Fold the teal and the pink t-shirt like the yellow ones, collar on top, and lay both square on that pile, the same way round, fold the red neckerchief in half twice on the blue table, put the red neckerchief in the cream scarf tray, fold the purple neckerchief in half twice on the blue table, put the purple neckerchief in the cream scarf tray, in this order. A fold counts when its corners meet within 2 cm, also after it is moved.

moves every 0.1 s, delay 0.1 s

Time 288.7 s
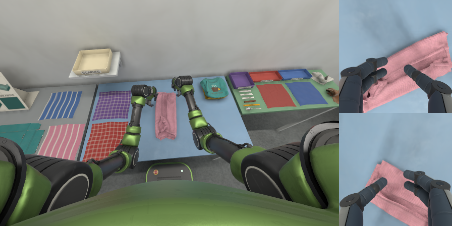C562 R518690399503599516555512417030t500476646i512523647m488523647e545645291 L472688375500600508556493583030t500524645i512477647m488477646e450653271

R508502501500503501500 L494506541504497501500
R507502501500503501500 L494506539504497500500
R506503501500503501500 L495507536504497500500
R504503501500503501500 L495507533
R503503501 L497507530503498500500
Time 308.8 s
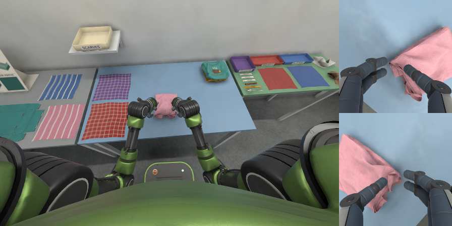C562 R514674346501598522560517422030t500476646i512523647m488523647e555657248 L472674346498598522555482582030t500524646i512477647m488477647e445657242

R510487540492506501500 L490486540492496499500
R511488544493506501500 L490488544493496499500
R511490546493505501500 L489490545493496500500
R511491546494505501500 L489491546494496500500
R510493544495504500500 L490493544494496500500
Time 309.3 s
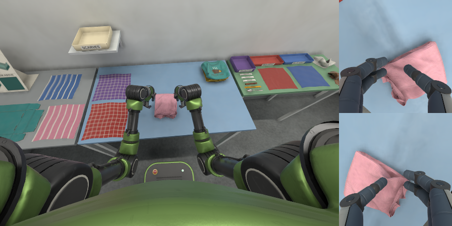C562 R518669361501599511554509416030t500476646i512523647m488523647e549655266 L468669360499599512551491586030t500524646i512477647m488477647e448654263

R509494540496504500500 L491494540495497499500
R506496528497503500500 L494496528
hold
hold
hold
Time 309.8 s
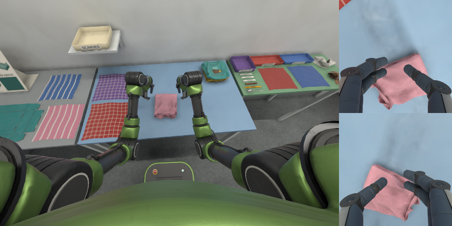C562 R518667376501600505550504414030t500476646i512523647m488523647e545650282 L462667374499600505547496588030t500524646i512477647m488477647e447649278

hold
hold
R496502505499500500500t500498500i500502500m500502500 L504502505499499501500t500502500i500498500m500498500
R491504510498500499500 L509505510498499501500
R486507515497500499500m500502500 L514507515497498501500
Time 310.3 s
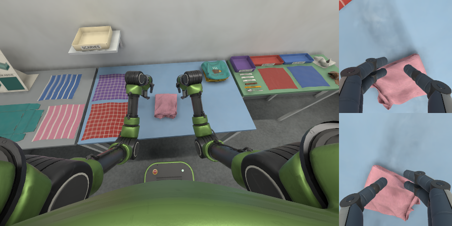C562 R521667375501600505550504413030t500476646i512523647m488523647e547650281 L465667375499600505547496588030t500524646i512477647m488477647e449649278

R484509518496500499500 L516509519496498501500
R482511521495501499500 L518510521495497501500
R481512522494501498500 L519512522494497502500
R481514522494501498500 L519514521494497502500
R482515520494501498500 L518515521494497502500
